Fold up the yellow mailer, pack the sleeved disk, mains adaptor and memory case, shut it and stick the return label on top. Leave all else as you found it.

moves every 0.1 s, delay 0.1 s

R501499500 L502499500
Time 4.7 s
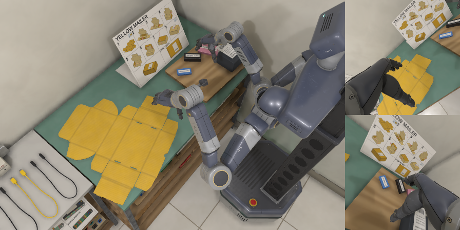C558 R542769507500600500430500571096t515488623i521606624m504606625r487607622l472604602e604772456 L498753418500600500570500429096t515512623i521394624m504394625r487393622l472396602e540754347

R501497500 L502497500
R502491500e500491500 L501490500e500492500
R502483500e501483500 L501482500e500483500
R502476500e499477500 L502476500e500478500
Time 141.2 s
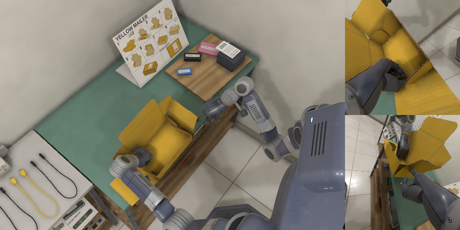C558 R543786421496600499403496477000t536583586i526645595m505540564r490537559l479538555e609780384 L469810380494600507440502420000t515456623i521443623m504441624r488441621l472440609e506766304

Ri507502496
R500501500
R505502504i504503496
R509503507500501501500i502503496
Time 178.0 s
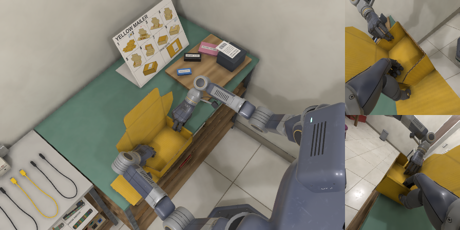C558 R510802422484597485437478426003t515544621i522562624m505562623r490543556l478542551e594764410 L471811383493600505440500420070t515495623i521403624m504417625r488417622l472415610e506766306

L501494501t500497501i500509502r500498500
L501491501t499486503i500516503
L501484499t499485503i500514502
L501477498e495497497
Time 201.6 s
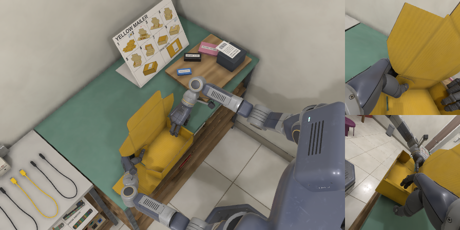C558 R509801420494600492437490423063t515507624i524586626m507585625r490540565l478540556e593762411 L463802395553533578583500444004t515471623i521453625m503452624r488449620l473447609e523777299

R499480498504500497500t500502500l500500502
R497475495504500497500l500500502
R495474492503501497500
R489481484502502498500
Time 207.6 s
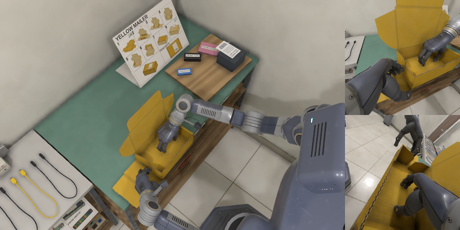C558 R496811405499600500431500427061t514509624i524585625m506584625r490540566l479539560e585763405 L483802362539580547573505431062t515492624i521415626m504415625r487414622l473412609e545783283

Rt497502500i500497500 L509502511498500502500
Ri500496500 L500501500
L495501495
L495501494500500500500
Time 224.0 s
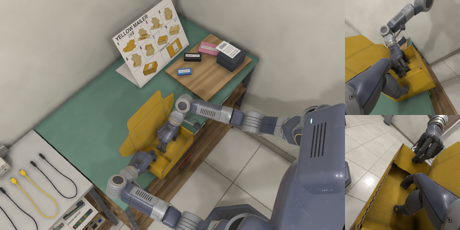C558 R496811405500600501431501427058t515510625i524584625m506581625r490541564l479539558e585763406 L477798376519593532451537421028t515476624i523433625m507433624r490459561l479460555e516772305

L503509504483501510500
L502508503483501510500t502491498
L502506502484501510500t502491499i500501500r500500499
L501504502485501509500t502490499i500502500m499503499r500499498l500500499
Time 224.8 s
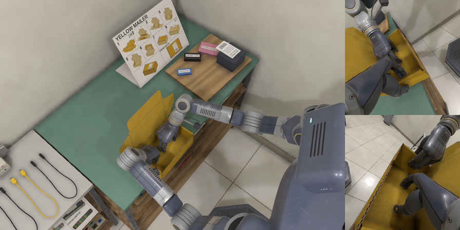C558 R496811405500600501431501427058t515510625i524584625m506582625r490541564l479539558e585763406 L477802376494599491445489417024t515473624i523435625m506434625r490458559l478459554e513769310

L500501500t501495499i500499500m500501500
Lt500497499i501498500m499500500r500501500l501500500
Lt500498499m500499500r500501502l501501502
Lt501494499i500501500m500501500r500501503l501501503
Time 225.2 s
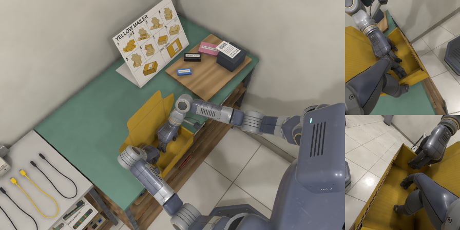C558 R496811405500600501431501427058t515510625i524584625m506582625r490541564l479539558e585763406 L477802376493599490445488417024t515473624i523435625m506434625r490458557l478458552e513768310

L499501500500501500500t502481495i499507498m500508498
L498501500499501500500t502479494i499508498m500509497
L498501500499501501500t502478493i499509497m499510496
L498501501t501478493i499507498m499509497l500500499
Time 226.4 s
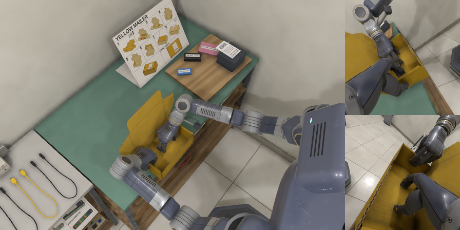C558 R496811405500600501431501427058t515511625i524584625m506582625r490541564l479539558e585763406 L475802375504600506441507419013t517467623i523438625m506438625r490458559l478460554e512769308

L497498500508499495500t501473489i498514495m499515493
L497497500508500496500t500472488i498515494m499516492r500500499
L497497499507500496500
L497496499507499495500t501471487i498516494m500517491l501499499
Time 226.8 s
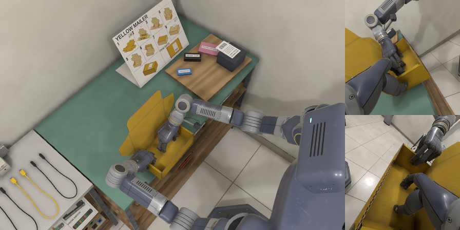C558 R496811405500600501431501427058t515510625i524584625m506582625r490541564l479539558e585763406 L475801375512598517443521421012t517465623i523438625m506438625r490458558l478460553e512769307

L498496499507499495500
L498496499507500496500t501470486i498517493m498518490
L499496500505500497500t501470485r500499499
Lt502467483i497519492m498520489
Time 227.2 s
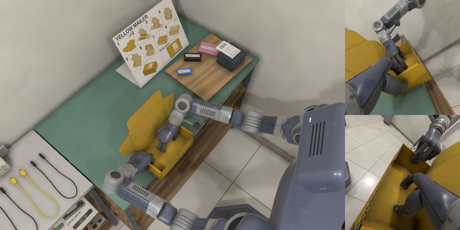C558 R496811405500600501431501427058t516510625i524584625m506582625r490541564l479539558e585763406 L475801374519595526445532423009t516464623i523440625m507440625r490458558l479459552e512770306

Lt502466483m500519490l500500499
Lt503466482
L500497501500500501500t503467483i499514494m501516492r500500499
L500500501496500504500t503474488i500511496m504513493
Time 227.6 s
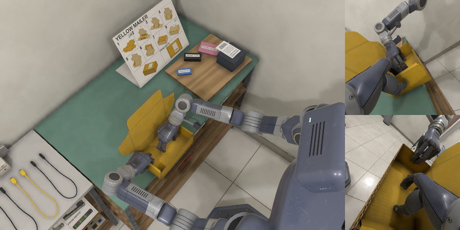C558 R496811405500600501431500428058t516510625i523584625m506582625r490541564l479539558e585763406 L475801375520594527445534424004t514463623i521444624m502443624r490457557l478459551e512769306

L500504502492499506500t502478491i501508497m505511494
L501507502492499505500t501482493i501507497m504509495
L502512501495500503500t499485494i500505498m500508496
L502515500497501502500t498487495m499507497
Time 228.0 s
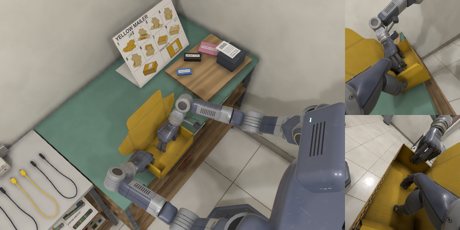C558 R496811405500600501431500428058t515510625i523584625m506582625r490541564l479539558e585763406 L474802375514597520444524421004t515463623i523444624m507443624r490457556l478459551e512769306

L502518500t497489497i499504499m499507498
L502518500498500500500t501489497m499506498
Lt502490497
Lt502490497
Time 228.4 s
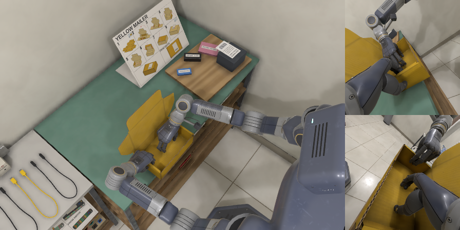C558 R496811405499600501431500428058t514510625i523584625m506582625r490541564l479539558e585763406 L474803375511598519443522421005t515462623i523443624m507442624r490457556l478459551e512769306

Li499504499
hold
R503508499t501506499i500496500m500497500
R502491499499501499500t502520498i500489500m500490499r500500499l500500499 Lt501491497m499505498
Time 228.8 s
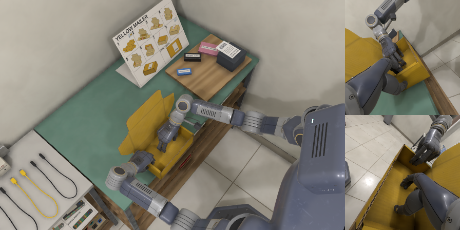C558 R496811405499600501431500428058t514510625i523584625m506582625r490541564l479539558e585763406 L474803375510598520442522421005t515462623i523443625m506442624r490457556l478459551e512769306

R501470499499502499500t503535492i499481498m500482496r500500497l500500498
R500454501t504542485i498476495m499477493l500500497
R503454504499500501500t503529488i499481495m499483495r500500497 Lm500505498
R505469508t498476507i501509503m501510505r500500502l500500502
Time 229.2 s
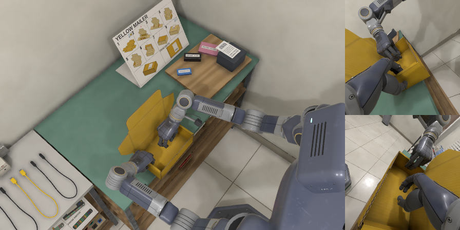C558 R497800404500600501430501429006t517544618i522565623m506564621r490541562l479539556e585762407 L474803375510598520442522421005t515463623i523443625m506442624r490457556l478459551e512770306

R504488506t497467511i502514504m501516506r499501504l500499503
hold
Rr500500502l500500502
L500500500500500500500
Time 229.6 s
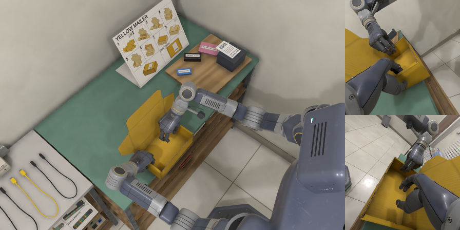C558 R498791406499600500430499429036t515523624i524573625m506573625r490541565l479538558e586760409 L474803375510598520442522421005t515463623i523443625m506442624r490457556l478459551e512770306

Rr500499501
R500499500
R502498499 L502501498
hold
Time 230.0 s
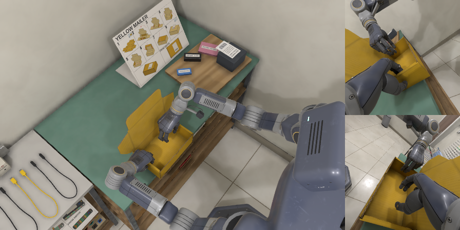C558 R498792407500600499430499429040t515519624i524574626m506574625r490540566l478539559e586760409 L473803376510597520442522421005t515462623i523442625m506442625r490457556l478459551e513770306

R504498501 L502504498499500499500
R509493507499499502500 L504510496497500498500
R516491514497498503500 L505515494496500498500
R523495525496496504500 L506516494
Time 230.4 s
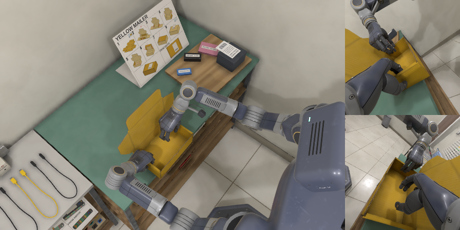C558 R500790408498600499430498428040t515519624i524574626m506574625r490540566l478539559e587761410 L474803375511598519442522421005t515462622i523442625m506442625r490457556l478459551e513770306

R525503529495496505500 L506516494497500498500
R519514523494497505500 L505516495
R512519513494498504500
R505512505
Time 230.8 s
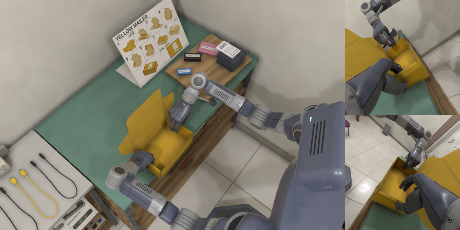C558 R509791418491599491435487425040t515519624i524574626m506574625r490540566l478539559e593762411 L474803375510598519443522421005t514462622i523442625m506442625r490457556l478459551e513770306

hold
hold
R499507499500500501500t500502500i500498500m500499500
R500515500498500502500t500506500i500494500m500496500
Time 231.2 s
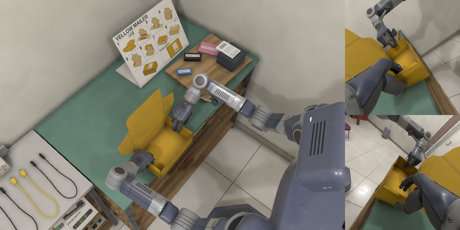C558 R510794420489599488435484425040t515519624i524574626m506574625r490540566l478539559e594763410 L474803375510598520443522421005t514462622i523442625m506442625r490457556l478459551e513770306

R500518500
R500516500498500501500t500505500i500494500m500496500
R500512499t500504500i500494500m500496500
R500508499499500501500t500504500i500494500m500496500
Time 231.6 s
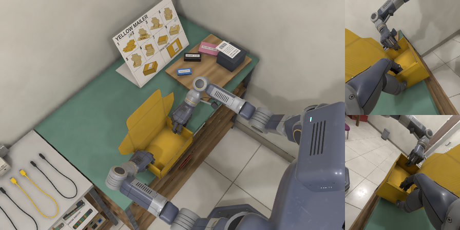C558 R510801420487598485436481426029t515525624i524568626m506570625r490540566l478539559e594764409 L474803375510598520443522421005t514462622i523442625m506442625r490457556l478459551e513770306

R500506500t500504500i500494500m500496500
R501506500t500505500i500494500m500496500
Rt500504500i500494500m500496500
R501506500t500505500i500494500m500496500
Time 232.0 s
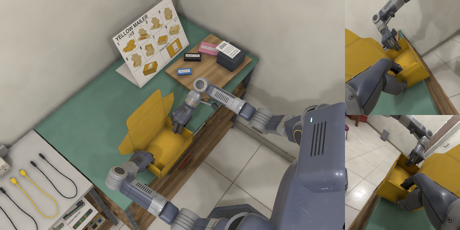C558 R510802420485598485436479426018t515530625i524560626m506565625r490541564l478539559e595765408 L474803375510598520443522421005t514462622i523442625m506441625r490457556l478459551e513770306

Rt500500499i500494500m500496501
Rt500499499i500494499m500496500
Rm500495500
R501507500i499498499m500494499
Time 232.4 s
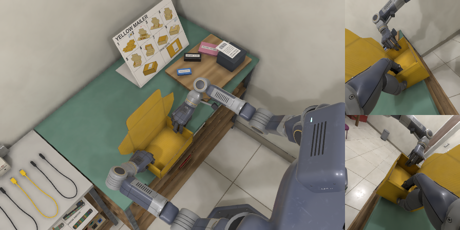C558 R510802420485598485437479426011t515531624i525554626m506560626r490541564l478539559e595765408 L474803375510598520443522421005t514462622i523442625m506441625r490457556l478459551e513770306

Rm500495500
Rm500495500
R501506500m500499500
Rt500506499i499496499m500498498r500500501
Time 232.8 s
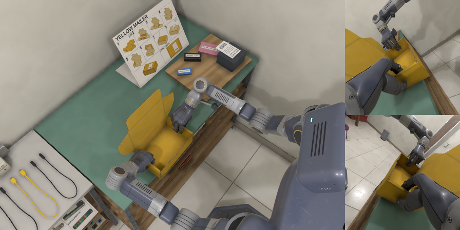C558 R510802420485598485437479426009t515530624i524553626m506554626r490541564l478539559e595765408 L474803375510598520443522421005t514462622i523442625m506441625r490457556l478459551e513770306

Rt501511498i498494498m500496497r500500499l501501498
Rt501514496i498492497m499494497r500501497 L505514495
R501506500l501501497 L505511495
R501506500499501499500t501514496i498492497m499494498r500501497 L505509495
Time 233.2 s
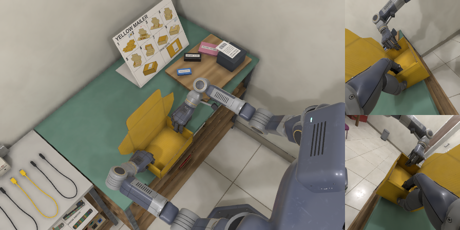C558 R510803420485598485437479426006t515532624i523552625m506553625r490542562l479540557e595765408 L474803375510598519443522421005t514462622i523442625m506441625r490457556l478459551e513770306

Rl500500498 L505507495
Rr500501498l500500498
Rt501513496m500494497r500501498l500500498
hold
Rr500500498l500501498
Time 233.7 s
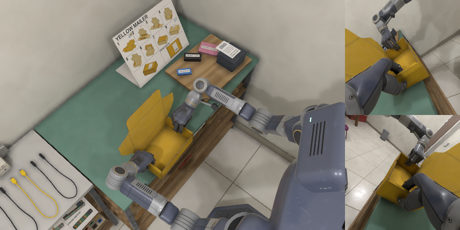C558 R510803420485598485436479426005t515533624i523552625m506553625r490544559l479540554e595765408 L474803375511598518443521421005t514462622i523442625m506441625r490457556l478459551e513770306

B500499500
B503492500
Rr500499498l500501498 L503507497 B507479500
B511465500
B515454499
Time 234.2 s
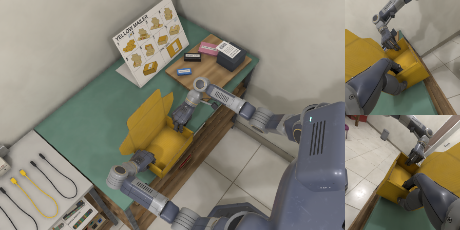C558 R511803422486598485436480426005t515533623i523552626m506554625r490544557l478541552e596765412 L475803376512598519443522421005t515462623i523442625m506442624r490457556l478459551e514770309

B517448498
R503505504 B517447499
B516451499
B513460500
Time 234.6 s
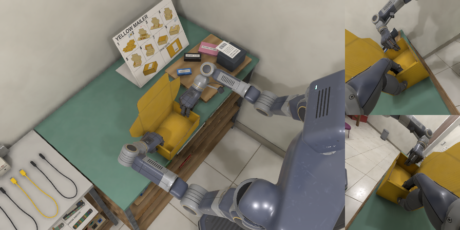C558 R520803445485598485436478426005t515533623i523552626m506554625r490544556l478542551e604765433 L485803400511598518443521421005t515462623i523442625m506442624r490457556l478459551e523770331

B509473500
B504488500
hold
hold
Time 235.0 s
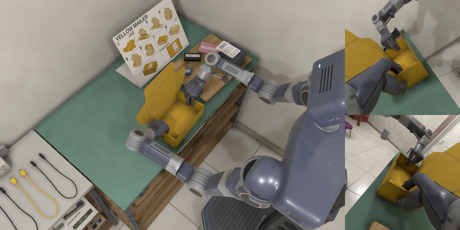C558 R525803458485598484436478426005t515533623i523552626m506554625r490544556l478542551e609765446 L490803413511598517443521421005t515462623i523442625m506442624r490457556l478459551e527770343

R499499498500500500500 L499500498500500500500 B500500500
hold
Rt502512497m500495498 Lt500492498
Rt501505499i500497499m500498499 Lt500496499i500502499m500502499
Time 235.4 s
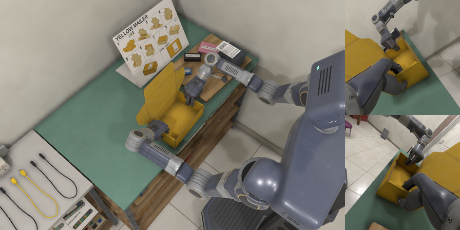C558 R524803457485598485436479426005t514533624i523552625m506553625r490543556l478542551e609765445 L489803412511598518442521421005t515462623i523442625m506441625r490457556l478459551e528770343

Rt500499500i500501500m500501500 L501499499t500500499i500499500m500499500
R501499499t500498500i500502500m500502500 Lt500502500i500498500m500498500
R501498499t500497500i500503500m500503500 Lt500503500i500497500m500497500
R501497499t500497500i500504500m500504500 L501497499t500504500i500496500m500496500
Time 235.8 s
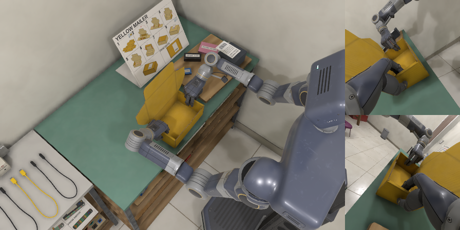C558 R524802457485598485436479426009t514531624i523553626m506555625r490543556l478542551e610765445 L489803412511598518443521421008t515463623i523440625m506440625r490457556l478459551e528770343

R501494499t500491500i500514500m500512500r500499502l500499501 L501494499t500511501i500490500m500490500r500502502l500501502
R501482499t501490500i500517500m500515500r500498506l501498505 L501482499t500511501i500490500m500490500r500503504l500502505
R501466499t501494500r500499504l501499504 L500466499t500509501r500502506l500501504
R504458501500502500500t501499500r500497504l500499503 L499458496500497499500t500505501
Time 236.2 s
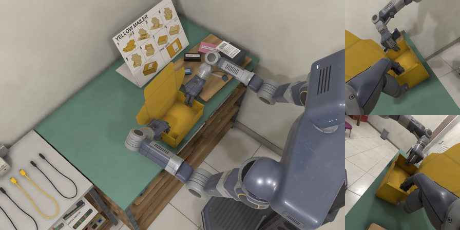C558 R524799457485598485436479426029t514523624i523566626m507566625r490542558l478540552e610765446 L489799412511598518443521421027t515473623i523431625m506431625r490459558l478460553e527770343

R510459502500504499500r500498504l501498503 L499459491499493498500l501500502
R520468505501509497500 L496467482498486497500t500502500r500500502
R529479508502514496500l501499502 L493478472497478496500t500501500r500500502l500500502
R536487510502517495500r500500502l500500501 L491485466496472495500r500500502l500500502
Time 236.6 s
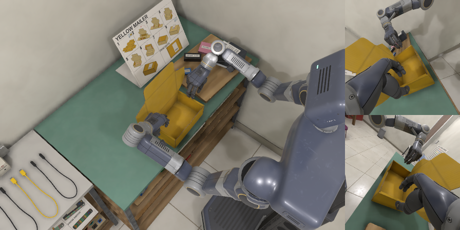C558 R529782459486598487430481431036t515521624i523572626m507572625r490539564l479538557e612764448 L488782408511598518453521414035t515478624i523428625m506428625r490460563l479460557e526769344

R538490511502518495500 L490488464496470494500r500500502
R539492512502518495500r500501501l500501501 L489490464496470493500r500500502
R539492513502519495500r500501501e522508492 L489490464496470493500l500500501
R539491513502519494500l500501501e520506492 L490489464495470494500
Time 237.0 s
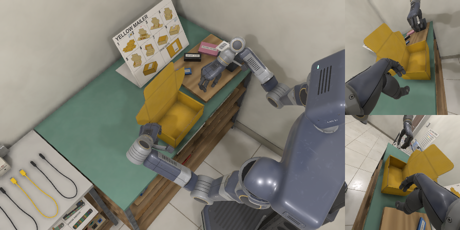C558 R545777464490599493413488452036t515522624i523572626m507572625r490540566l479538558e622770443 L483776393512598517496518402036t515479624i523428625m506428625r490460566l478460559e532774338

R538491512502518494500 L490489463495470494500
R538491512502518494500 L490489463496470494500
R538491512502518494500 L490490464496471494500
R527494508502513496500 L493492475497480496500
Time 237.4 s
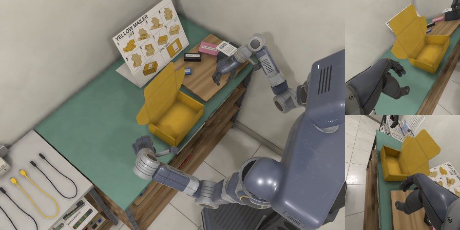C558 R562773470497600498402497479036t515522624i523572626m507572625r490540566l478539559e630772439 L479771377513598517542510410036t515479624i523428625m506428625r490460566l478460559e535776334

R511498503 L497497489498491498500
hold
hold
R500499499500500500500 L501499500500501501500
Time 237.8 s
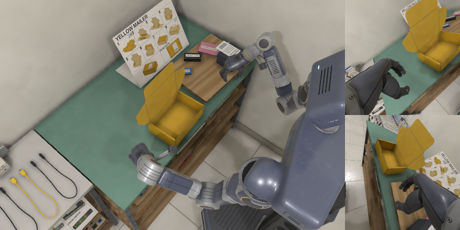C558 R569772472500600500400500490036t515522624i523572626m507572625r490540566l478539559e632773437 L476770370514598517559505419036t515479624i523428625m506428625r490460566l478460559e535776334

R501499499
hold
R502499499
hold
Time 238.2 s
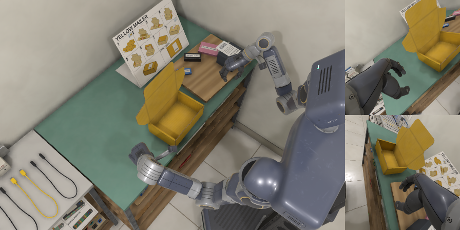C558 R569772472500600500400500490036t515522624i523572626m507572625r490540566l478539559e632773437 L476769370514598517558506419036t515479624i523428625m506428625r490460566l478460559e535776334

hold
hold
B504495502
B512484505
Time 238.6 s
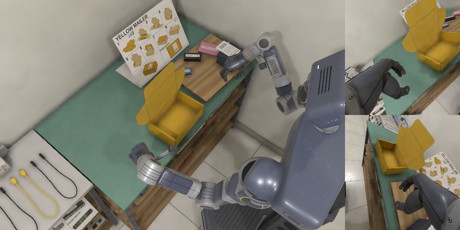C558 R570772472500600500400500490036t515522624i523572626m507572625r490540566l478539559e632773437 L476770371514598517558506419036t515479624i523428625m506428625r490460566l478460559e535776334

B521472508
B527464510
B530461512
B528463511
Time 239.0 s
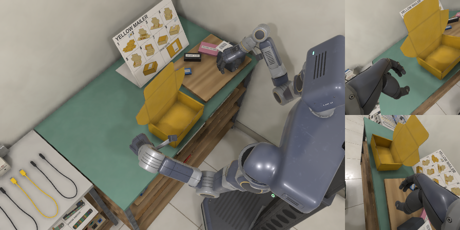C558 R567772487500600500401500487036t515522624i523572626m507572625r490540566l478539559e630773451 L476770383513598517560506421036t515479624i523428625m506428625r490460566l478460559e535776345

B522471508
B512484505
hold
hold
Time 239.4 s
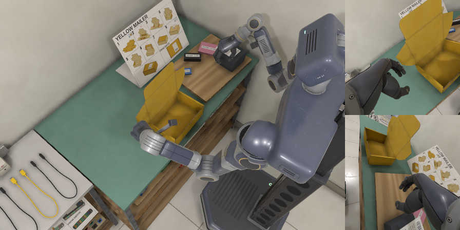C558 R564772501500600499401500485036t515522624i523572626m506572625r490540566l478539559e628773467 L476770394513598517562505422036t515479624i523428625m506428625r490460566l478460559e536776359

hold
hold
hold
hold
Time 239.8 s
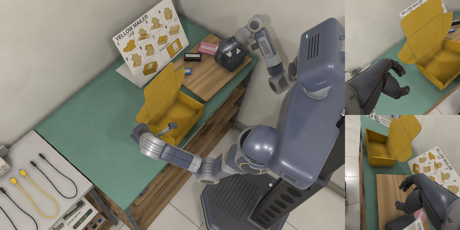C558 R564772499500600500401500485036t515522624i523572626m506572625r490540566l478539559e628773467 L476770392513598517562506422036t515479624i523428625m506428625r490460566l478460559e536776359

hold
R501498498
hold
hold
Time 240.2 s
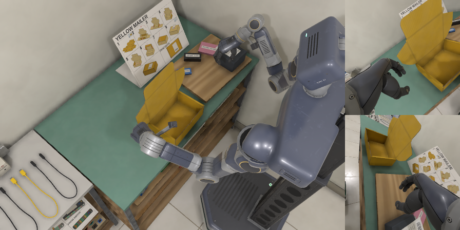C558 R564772499500600500401500485036t515522624i523572626m506572625r490540566l478539559e628773467 L476769393513598517562506422036t515479624i523428625m506428625r490460566l478460559e536776359

R497502513500512500500t500491500i500508500m500509500
R493505525500524500500t500483500i500517500m500517500
R491506529500529500500t500476500i500523500m500523500
R491505529500529500500t500476500i500525499m500525500
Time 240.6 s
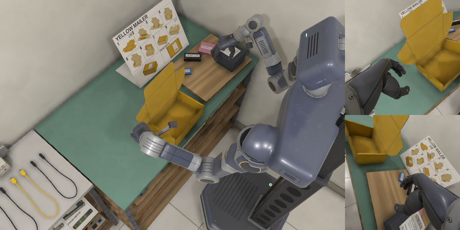C558 R562773506500600500400500508060t515510624i524585626m507585625r490540566l478539559e627773467 L476770393513598517562506422036t515479624i523428625m506428625r490460566l478460559e536776359

R492505529501529500500t500482498i500517498
R492505530501530500500m500509499
R492505530501530501500
R491505529501529501500t500499500m500501500
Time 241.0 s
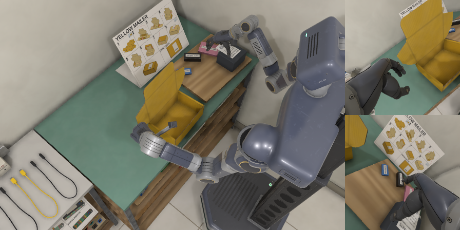C558 R558776520501600499414501550096t515488623i523603625m507606625r490540566l478539559e625773467 L476770393513598517562506422036t515479624i523428625m506428625r490460566l478460559e536776359

R491505529501529500500
R491505530501529500500
R491505530501529500500
R491504530501530500500e485489514
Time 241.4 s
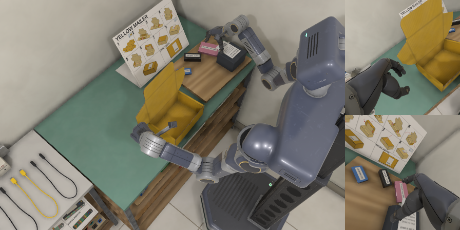C558 R554778533500600499443501582096t515488623i523603625m507606625r490540566l478539559e620771470 L476770393513598517562506422036t515479624i523428625m506428625r490460566l478460559e536776359

R492504529501530500500
R492505529501529500500
R491505530501529500500
R491505530501529500500
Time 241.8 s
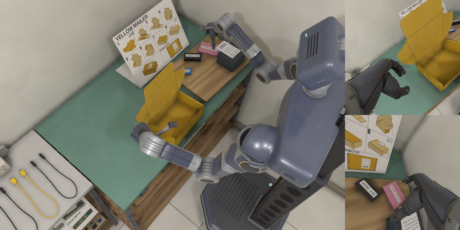C558 R551781546500600499484501599096t515488623i523602625m507606625r490540566l478539559e612766476 L476770393513598517562506422036t515479624i523428625m506428625r490460566l478460559e536776359

R491504529501529500500
R492504527501527500500
R496502516501517500500
hold
